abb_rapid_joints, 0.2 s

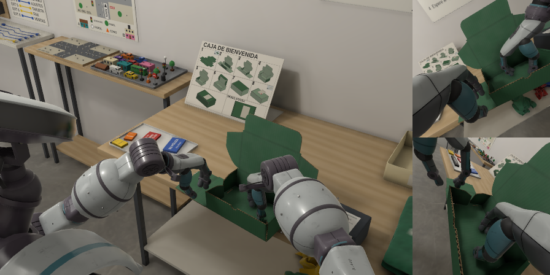R joints 101 45 -76 99 69 -54 8, 792 -104 23, 1 -1 -100, 70 71 0, 48, tips 21 24 153, 30 92 155, 6 92 154. L joints 61 24 -30 123 14 -88 39, 723 73 66, 21 -11 -97, -97 5 -22, 28, tips 21 -34 152, 29 -83 155, 6 -82 155. Torso joints 367. Base. Camera -97 -578 898, 68 51 -52, 60 -80 -1
T_ROB_R: MoveAbsJ [100.7,45.1,-76.0,99.0,69.4,-54.3,8.1], vmax, fine, tool0;
T_ROB_R: g_MoveTo 47.6;
T_ROB_R: Set_thumb [21.4,23.7,153.4];
T_ROB_R: Set_index [30.0,91.5,154.6];
T_ROB_R: Set_middle [5.8,91.8,154.0];
T_ROB_L: MoveAbsJ [60.6,24.3,-30.5,123.0,14.2,-88.1,39.1], vmax, fine, tool0;
T_ROB_L: g_MoveTo 28.4;
T_ROB_L: Set_thumb [20.5,-33.6,152.4];
T_ROB_L: Set_index [29.4,-82.9,154.7];
T_ROB_L: Set_middle [6.0,-81.9,154.6];
Set_torso [366.7];
Set_base [0.0,0.0,0.0];

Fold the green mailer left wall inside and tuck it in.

T_ROB_R: MoveAbsJ [99.8,44.9,-76.5,98.5,68.7,-53.2,7.8], vmax, fine, tool0;
T_ROB_R: g_MoveTo 45.6;
T_ROB_R: Set_thumb [22.2,26.6,153.5];
T_ROB_R: Set_index [30.7,93.1,155.1];
T_ROB_R: Set_middle [5.8,91.9,154.0];
T_ROB_L: MoveAbsJ [60.1,25.4,-30.6,127.5,13.3,-95.1,40.0], vmax, fine, tool0;
T_ROB_L: g_MoveTo 35.9;
T_ROB_L: Set_thumb [21.5,-28.6,153.4];
T_ROB_L: Set_index [29.4,-87.9,154.7];
T_ROB_L: Set_middle [6.0,-87.9,154.6];
Set_base [0.0,-0.2,0.0];
